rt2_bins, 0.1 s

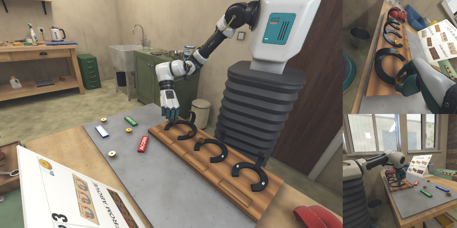R 373 -283 54, 0 0 -100, 64 77 0, 10, tips 11 29 125, 19 62 126, 7 45 70, -10 42 62, -21 40 56. Base. Camera 910 48 447, -73 -46 -50, -55 83 5

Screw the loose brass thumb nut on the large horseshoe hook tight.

0 128 128 128 128 128 128 254 129 128 128 128 128 128 128 128 128 128 128 128 128 128 128 128 128 128
